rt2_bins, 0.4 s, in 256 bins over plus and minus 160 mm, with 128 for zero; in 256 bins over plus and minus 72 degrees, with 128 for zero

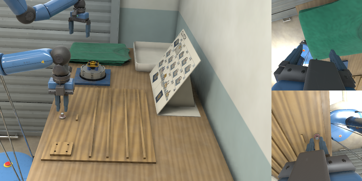R 300 -311 59, 0 0 -100, -93 36 0, 20. L 553 352 137, 0 0 -100, 72 -70 0, 94. Base. Camera 43 -1519 777, 38 80 -46, 91 -40 7

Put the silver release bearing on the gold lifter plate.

0 128 128 117 128 128 128 202 128 128 128 128 128 128 0 128 128 128
